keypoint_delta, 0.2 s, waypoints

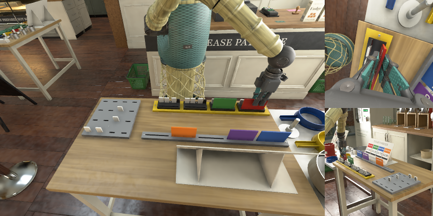R 448 530 574, -1 100 1, -11 0 -99, 12. Base. Camera 1408, -4 69 72, 100 6 0

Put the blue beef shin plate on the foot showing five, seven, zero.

R499489499500500500500500500 B500500500
